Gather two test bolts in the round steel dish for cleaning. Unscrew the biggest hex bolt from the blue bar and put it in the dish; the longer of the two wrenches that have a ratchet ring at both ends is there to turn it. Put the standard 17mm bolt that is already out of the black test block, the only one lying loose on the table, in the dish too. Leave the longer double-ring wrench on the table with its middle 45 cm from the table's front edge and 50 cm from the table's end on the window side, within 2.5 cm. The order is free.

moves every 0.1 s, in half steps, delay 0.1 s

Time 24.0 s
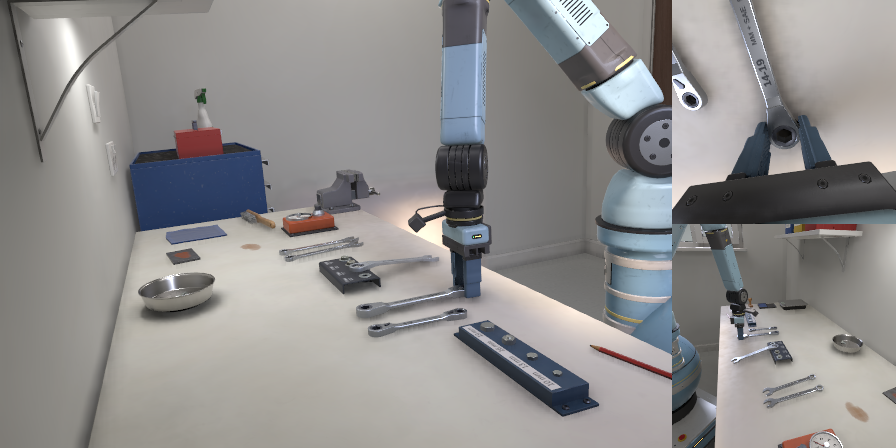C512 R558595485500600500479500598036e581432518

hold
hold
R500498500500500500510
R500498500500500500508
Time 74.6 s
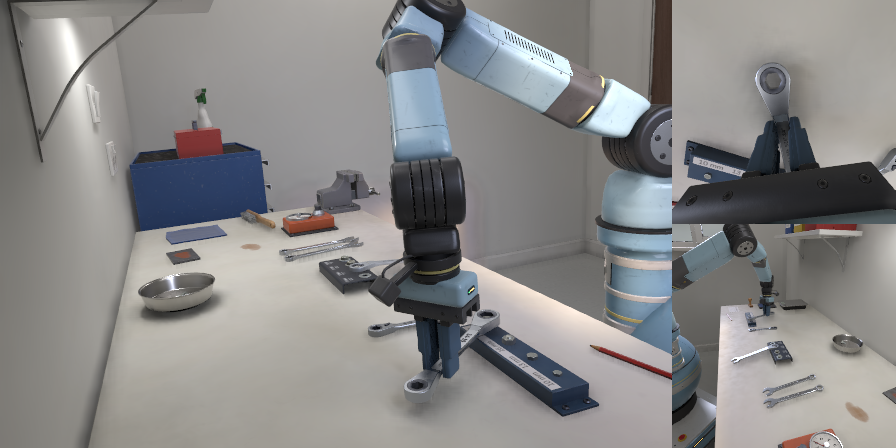C512 R530591406505600504422501562017e545473496

hold
hold
R501498502
R501500502499500502511
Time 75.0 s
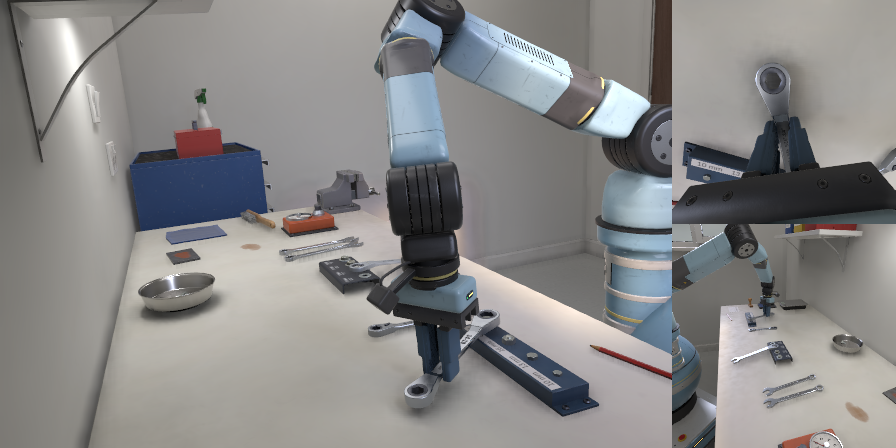C512 R531591406506600506422501562017e545474495

hold
hold
hold
R507498506
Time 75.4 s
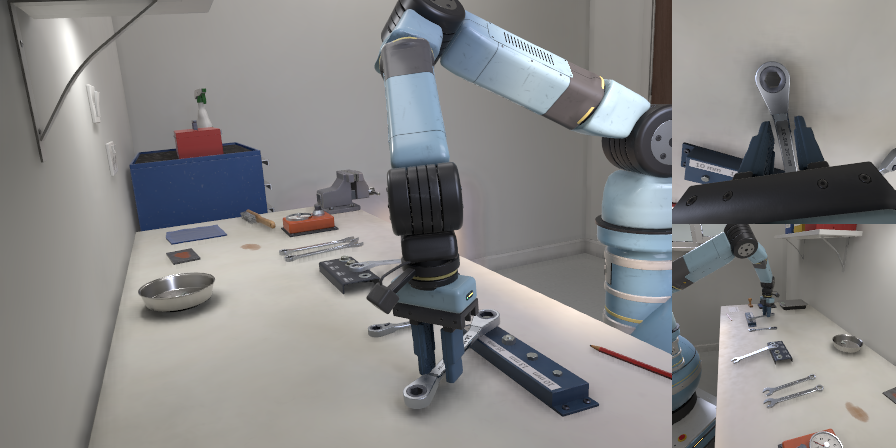C512 R530592407505600506422500562028e545473495

R519496522502500499500
R533494538
R543492549502500499500
R544490553502500499500
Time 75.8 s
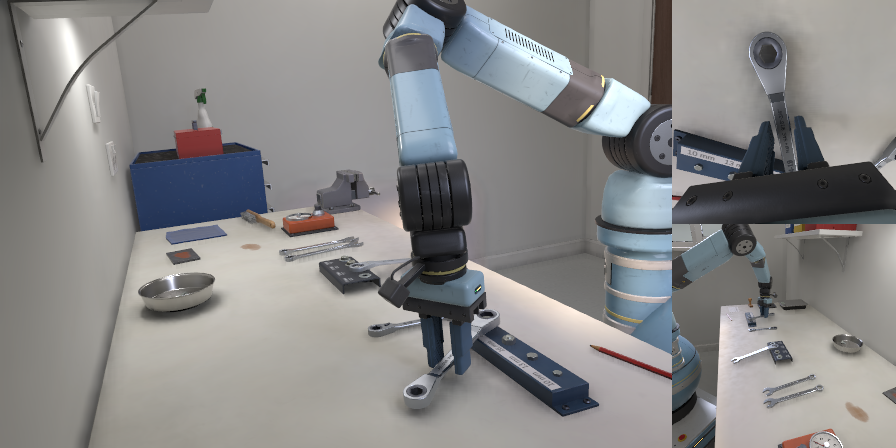C512 R535591412506600507422500562028e546471498

R539492546502500499500
R529494533502500499500
hold
R503498503
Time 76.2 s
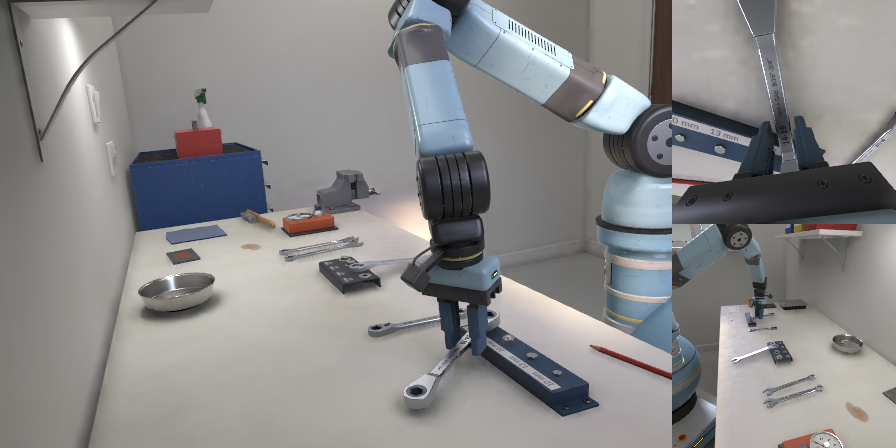C512 R542590421507599508422500562028e549465504

hold
hold
R502496501500500500472
hold
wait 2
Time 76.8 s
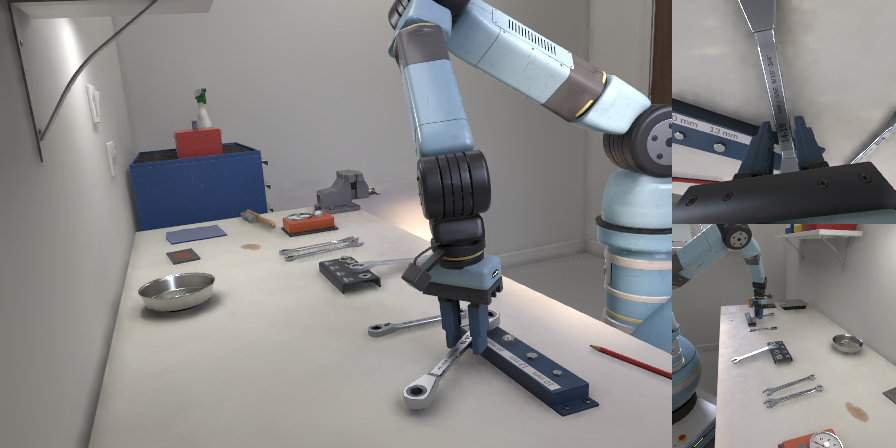C512 R543590421507599509422500562027e550465504

hold
R500498500
R498496499498500501500
R498492499492500506500
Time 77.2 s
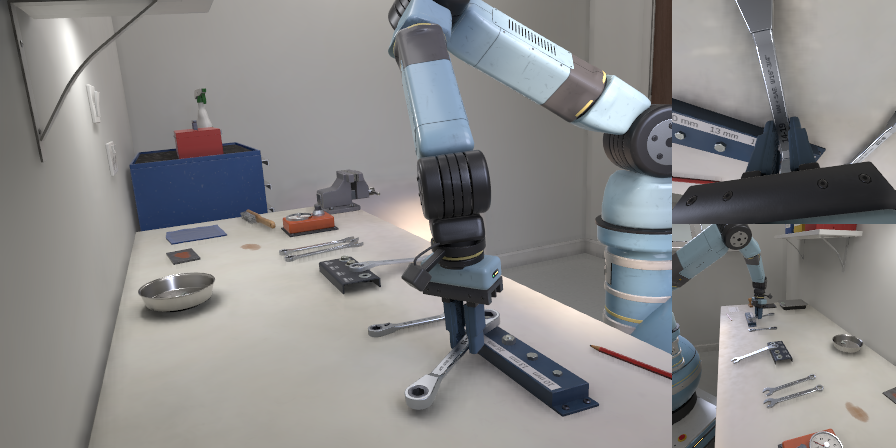C512 R543590421507599509422500562017e550465504

R499488498489500510500
R499486498489498510500
R499486498490498508500
R499484498
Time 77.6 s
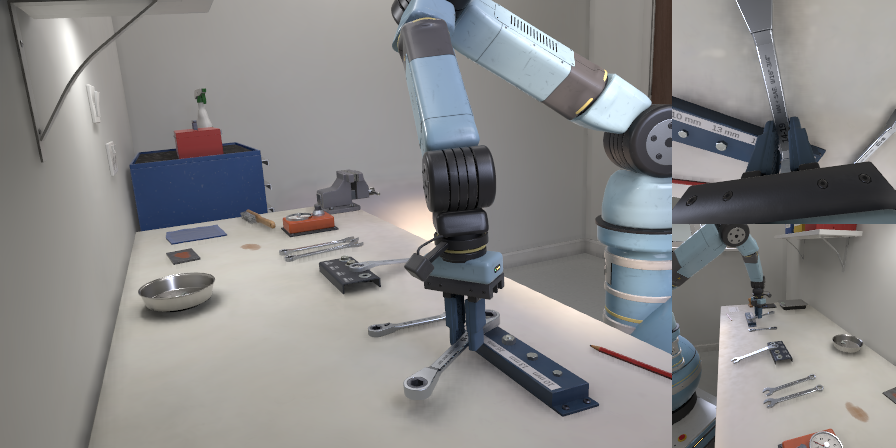C512 R542589421502600503422500562017e552461506

R498484499
R498482499
R498478499
R501476498
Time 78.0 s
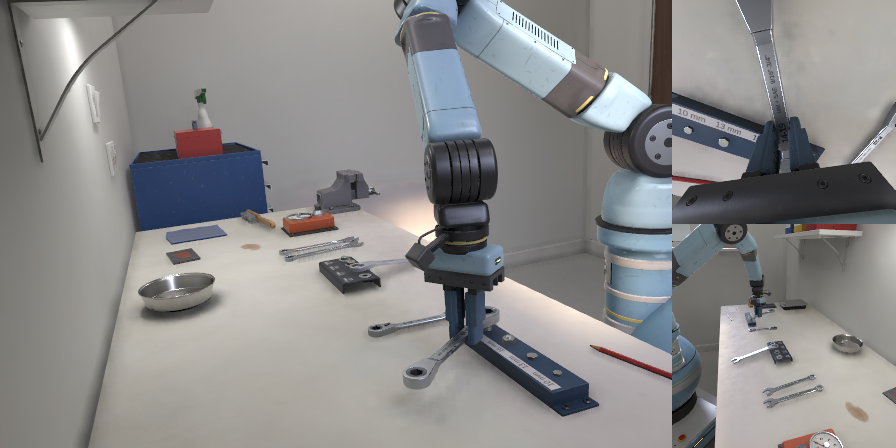C512 R542587421501600500422501562017e553459508

R502478499
hold
hold
hold
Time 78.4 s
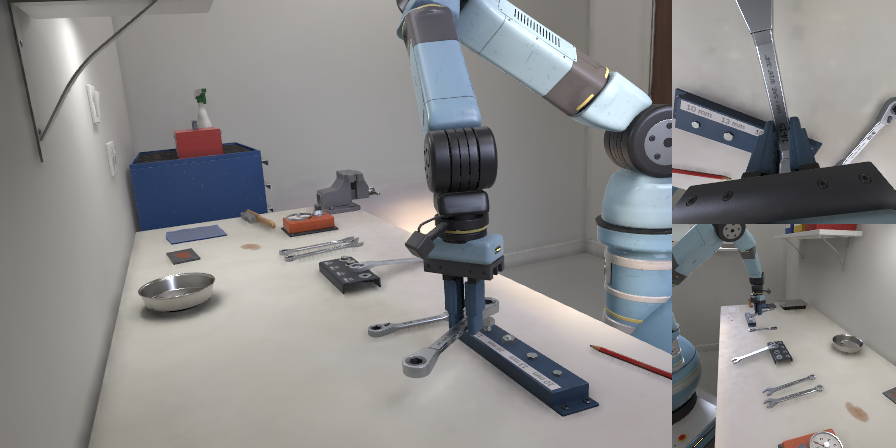C512 R542583421501600500422501562017e554458509

R475494508499520502500
R448492515499540502500
R430492521500552500500
R424494521500556500500
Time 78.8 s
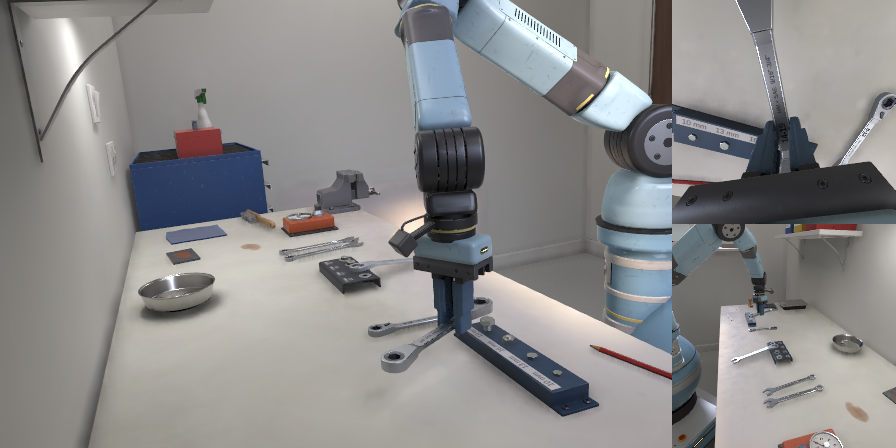C512 R537583422500600500431500573017e555457509

R420494522499560502500
R424496521499558502500
R435510518499550502500
R448528515499538502500
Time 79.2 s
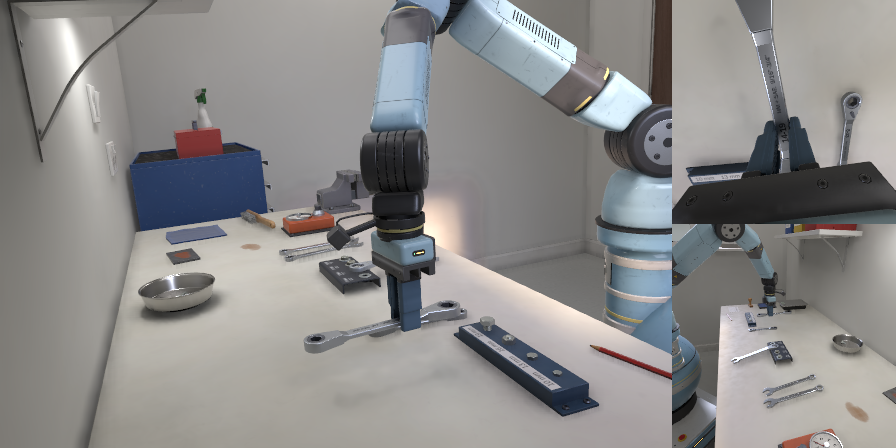C512 R520583427500600500468500595017e554458510

R471542509499522502500
R491546504
R500538500
R502524499
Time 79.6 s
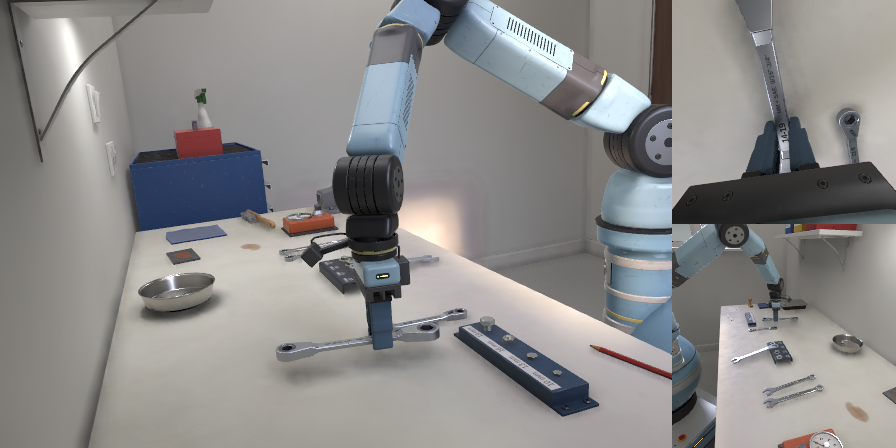C512 R513592429500600500486500599017e550463508

R502510499
hold
hold
hold
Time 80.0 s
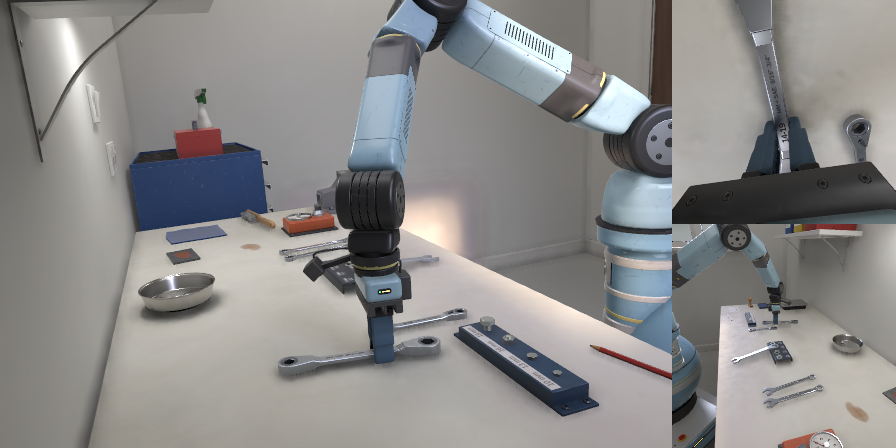C512 R513596429500600500486500599017e549465507

hold
hold
R501496498500500500529
hold
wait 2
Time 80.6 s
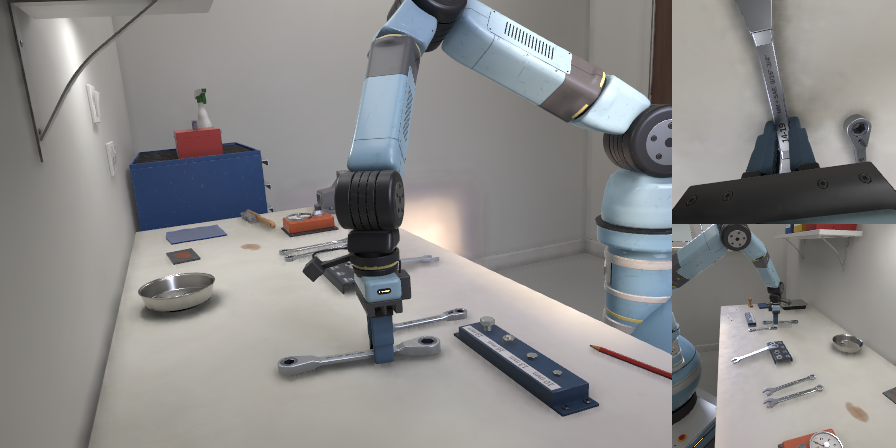C512 R513596429500600500486500599017e549465507

hold
hold
hold
hold
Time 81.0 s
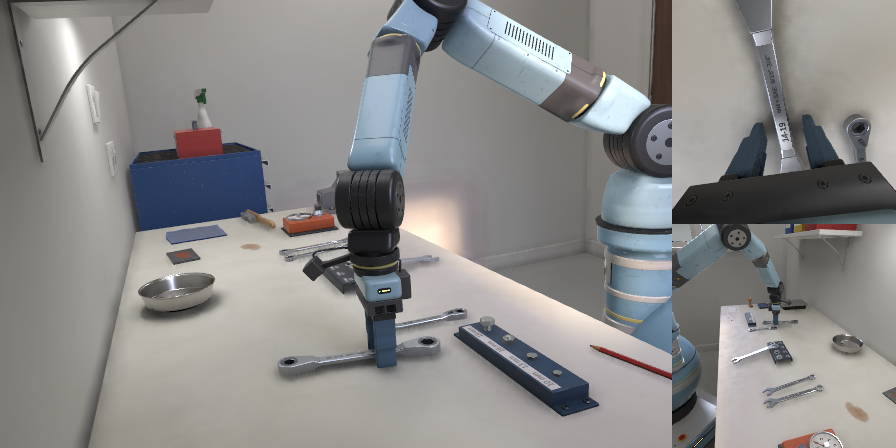C512 R513595429500600499486501599046e549465507

R512496501
R530490504e509488506
R552488508
R570494510
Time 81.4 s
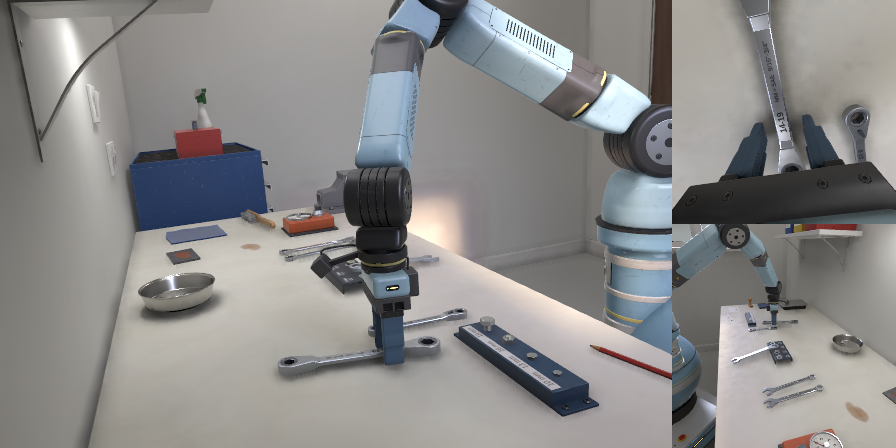C512 R517594430500600500486500599046e550464507

R570498508
R556502507
R534500503
hold
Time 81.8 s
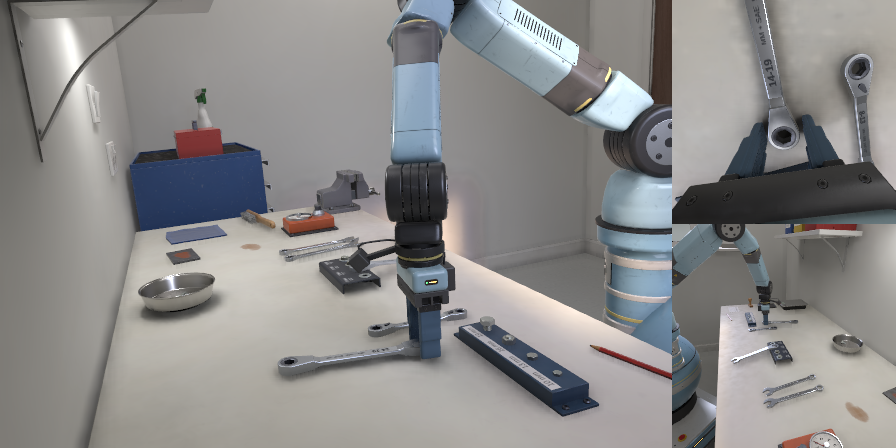C512 R530595432500600499486500599046e554458507

R504498501
hold
hold
R501498498500500500496
hold
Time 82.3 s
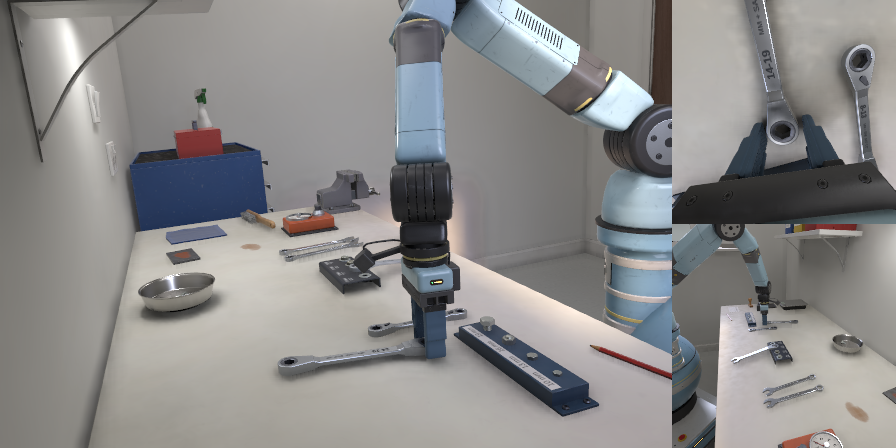C512 R531595432500600499486501599046e555457507

hold
R500496500500500500496
hold
R502498501500500500496
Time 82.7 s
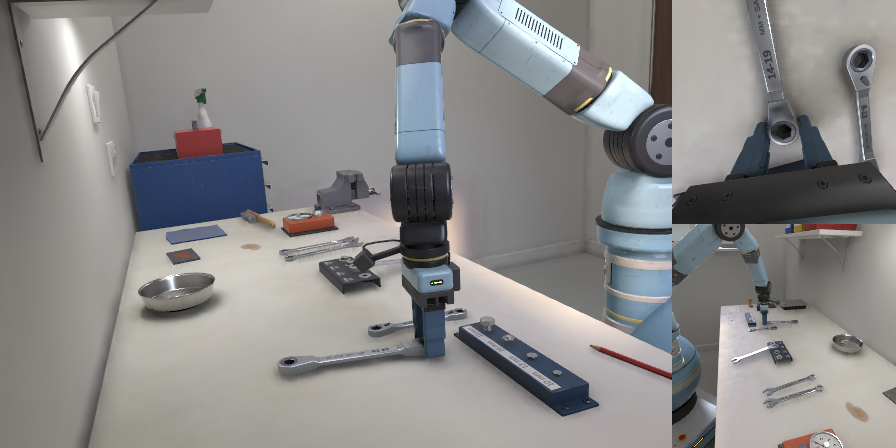C512 R531595431500600499486501599038e555457507

R502498501
R502498501502500501496
R502486501
R502462501
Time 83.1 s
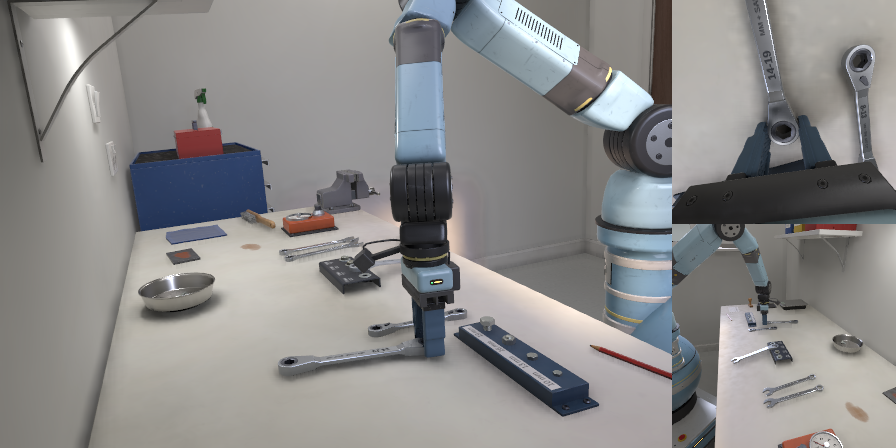C512 R531595432500600500486500599037e555457506

R502432501
R503410503
R504396507
R506392508
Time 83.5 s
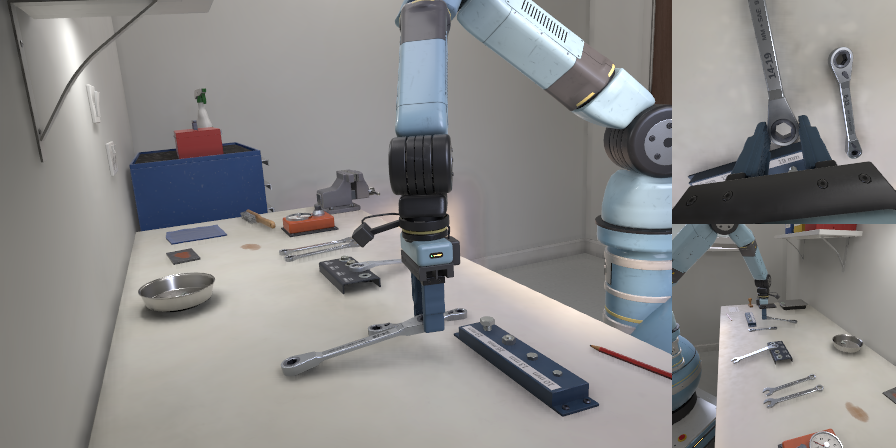C512 R531583432500600500486500599037e561450510

R506392508
R507392506
R505396505
R503402503
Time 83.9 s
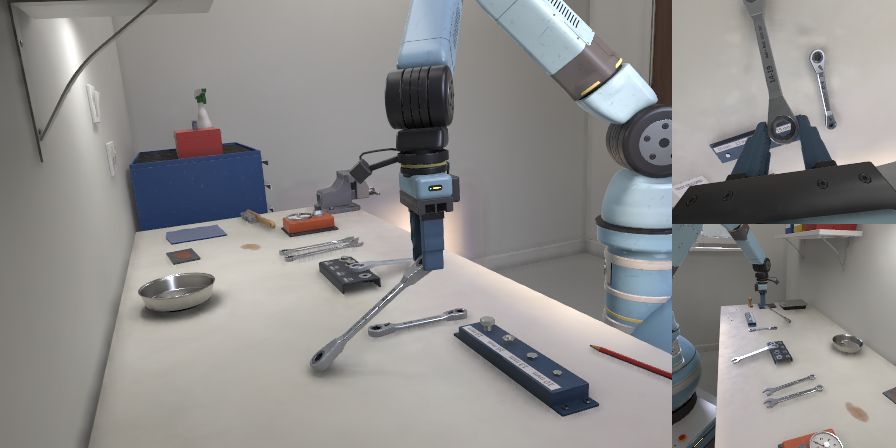C512 R532560434500600500486500599037e572439517

R500420500
R497446497
R478470496
R452486493
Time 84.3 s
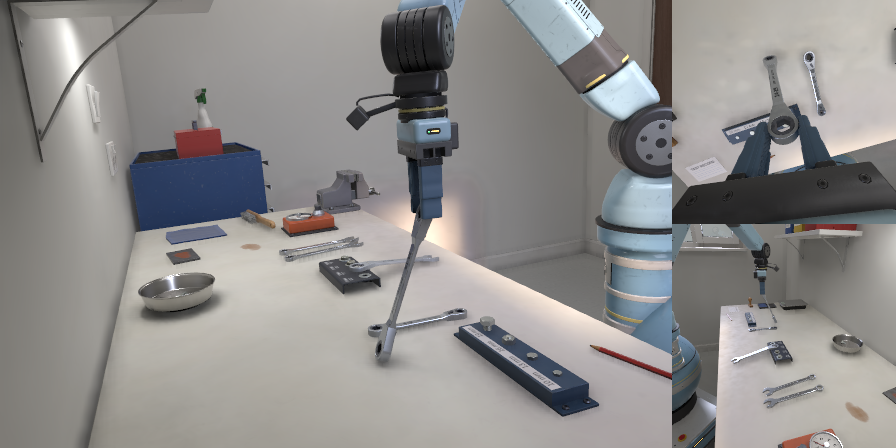C512 R532544434500600500486500599037e580433520

R426494490
R410500488
R400506486
R395510484
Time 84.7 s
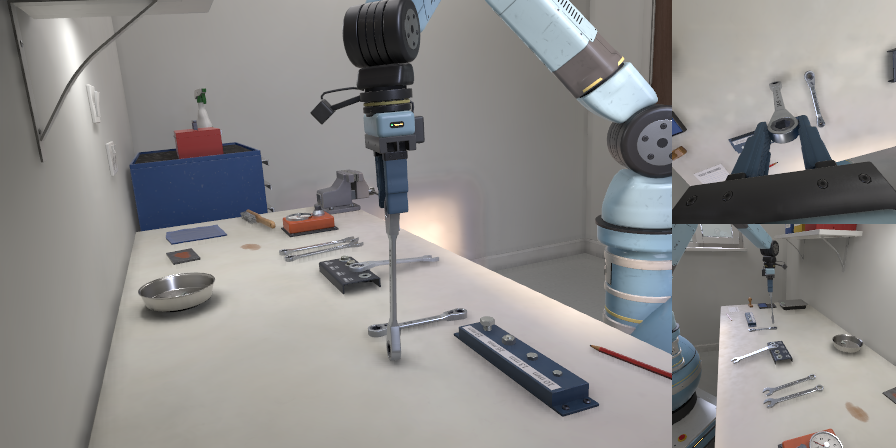C512 R518542432500600500486500599037e573439518

R392522486
R395536484
R400548486
R407562485
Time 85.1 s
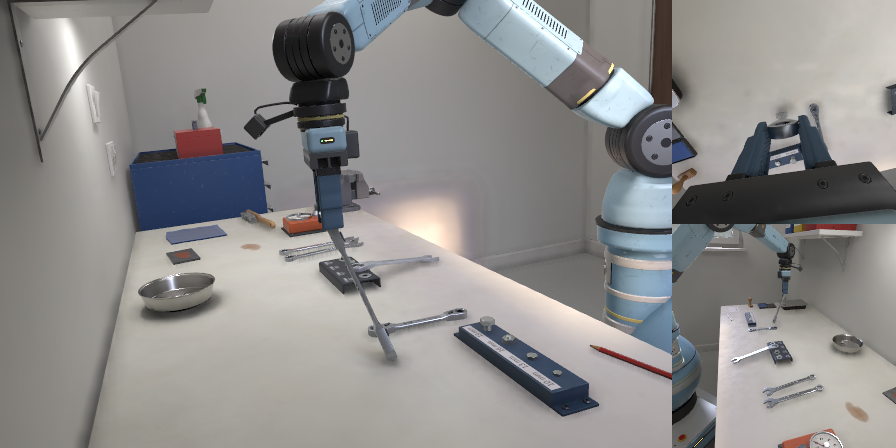C512 R496545429500600500486500599037e559452513

R414572487e439586473
R422580489
R430586490
R440594490
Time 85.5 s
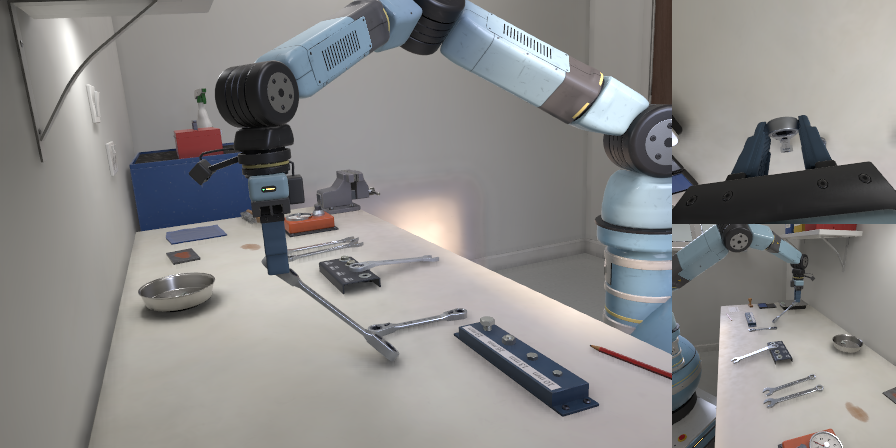C512 R477560427500600500486500599037e547469507

R452598493
R464596495
R476588496
R486574496
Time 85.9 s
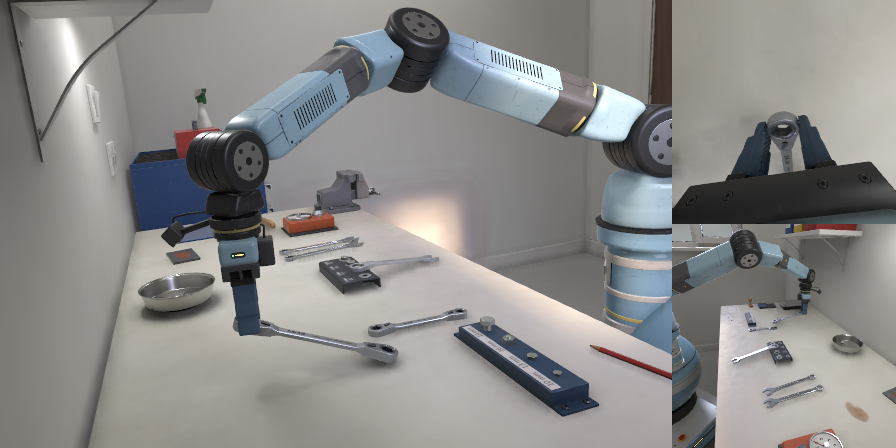C512 R466580425500600500486500599037e539485501

R495558497
R498542499
R500526500
hold
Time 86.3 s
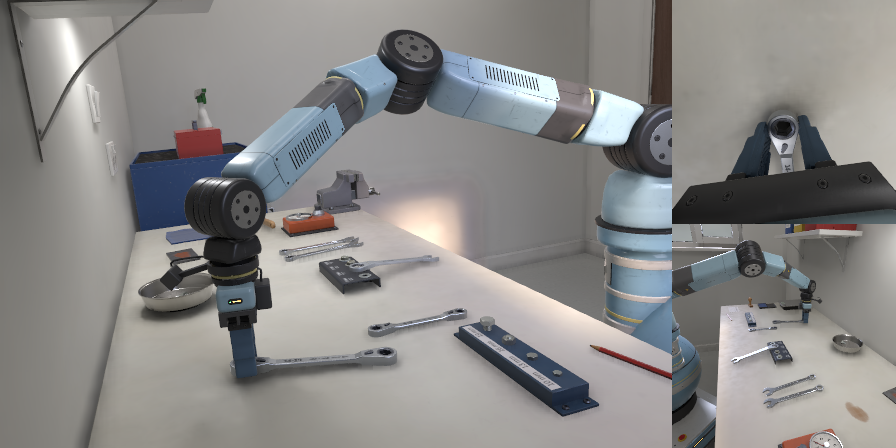C512 R464594425500600500486500599037e536493498

hold
R502500501500500500510
hold
hold
hold
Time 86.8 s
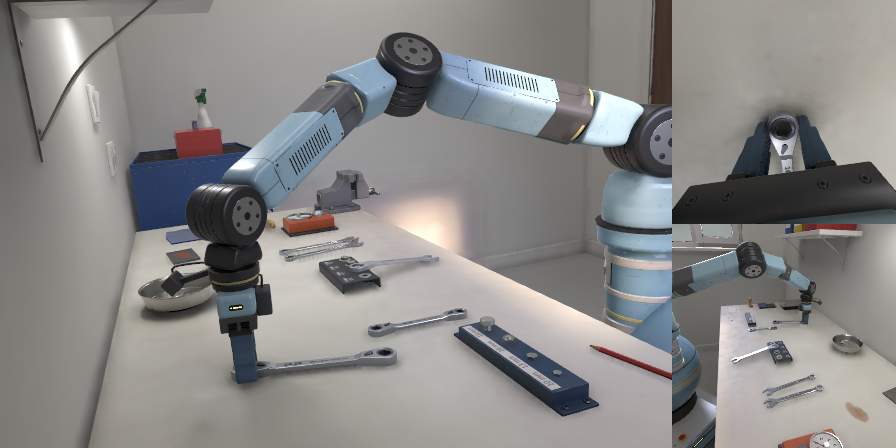C512 R464595425500600500486500599038e536494499

R501492498
R501468498
R502442499500502500500
R510420501500510500500
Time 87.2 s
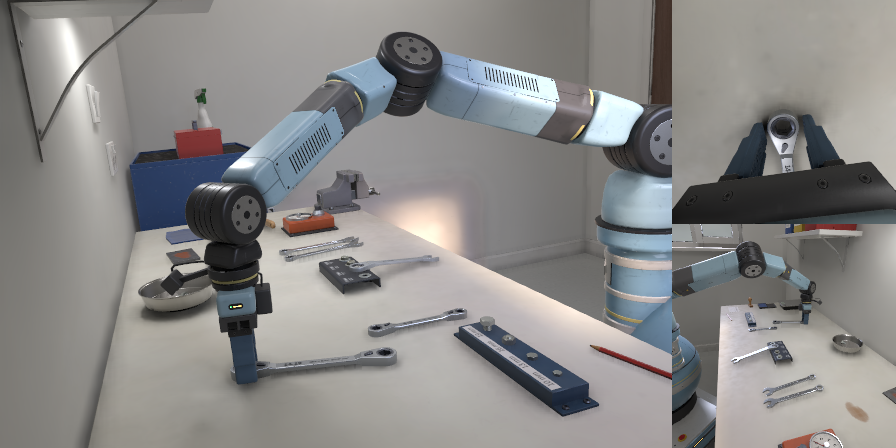C512 R464593424500600500486500599047e536493499

R522416504500524500500e521444516
R544436506500552500500
R564468507500578500500
R578488504500590500500
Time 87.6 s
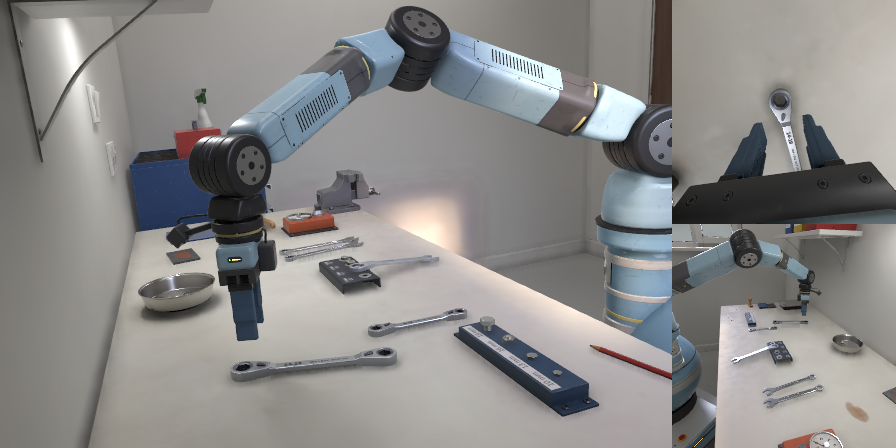C512 R469578425500600500507500600047e541481501

R578494509500594500500
R578496509501594498500
R578496509501594498500
R578498509500594500500
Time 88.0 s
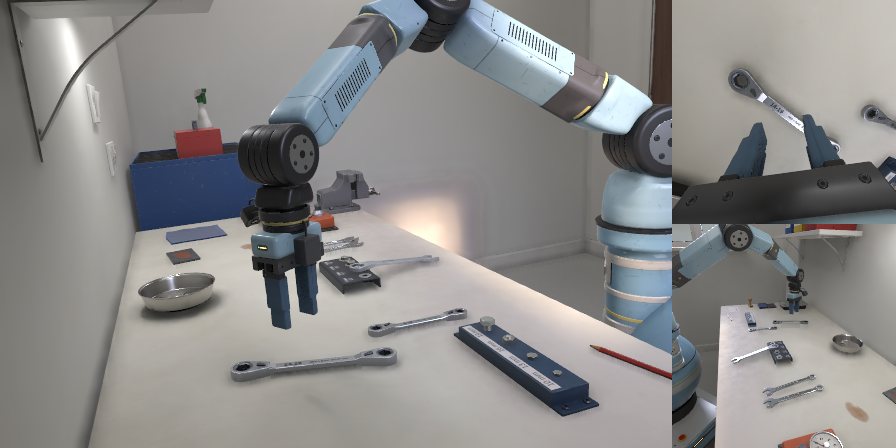C512 R485577427500600500568500574047e550464500

R578496509500594500500
R579496507500594500500
R579498507501594498500
R579496507501594498500
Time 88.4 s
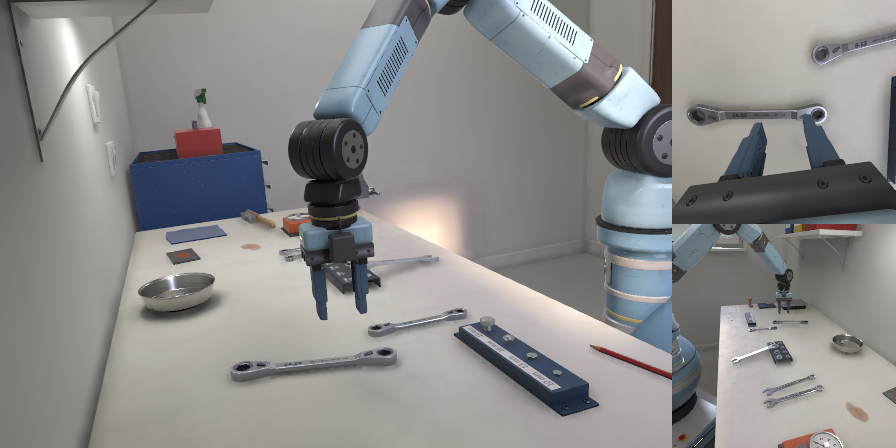C512 R502577429499600500599501513047e561450494

R577496508500594500500
R577496508500592500500
R577498508500592500500
R578498509500594500500
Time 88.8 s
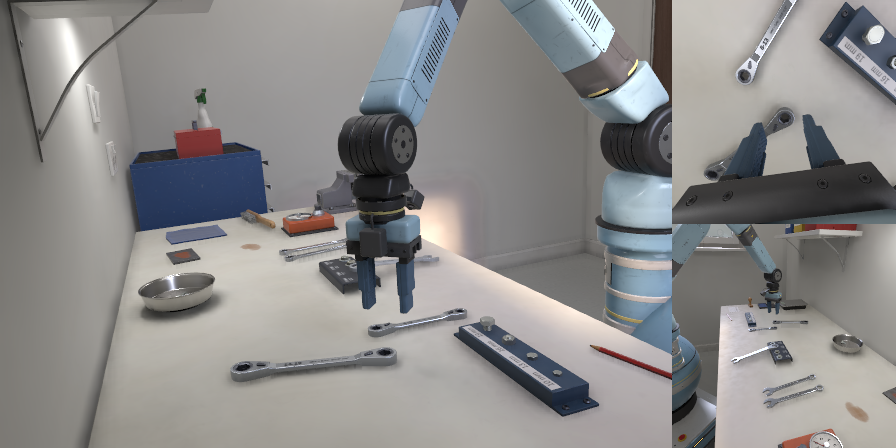C512 R519577431500600500585500447047e574440487

R579496507500594500500
R577496508501594498500
R577496508501594498500
R578498509500592500500
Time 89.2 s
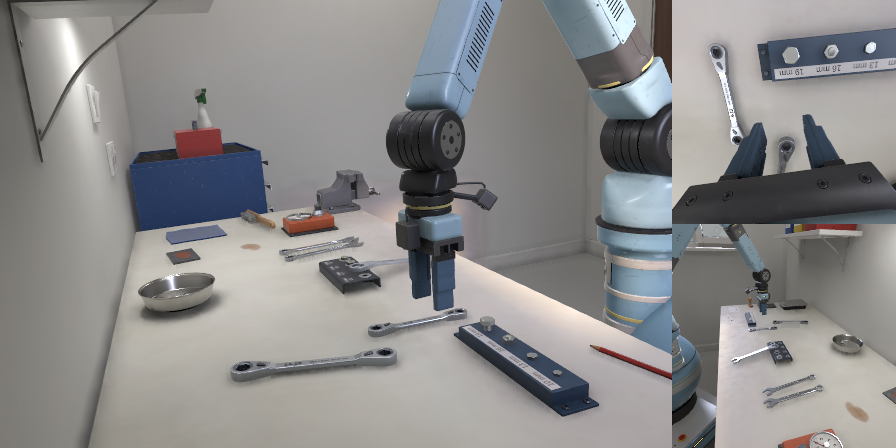C512 R535577432500600500531500405047e587432479

R577498508500590500500
R562498506500574500500
R545498504500556500500
R524498502500530500500
